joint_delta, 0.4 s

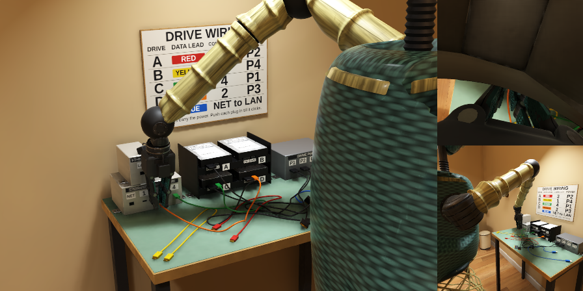R joints 120 -3 42 92 -62 -45 79, 747 151 43, 15 -1 -99, -9 -100 0, 14. Torso joints 597. Base. Camera -493 692 619, 82 -49 -30, -52 -85 -3

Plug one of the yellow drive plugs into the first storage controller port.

R504500498503498503504515 B500500500
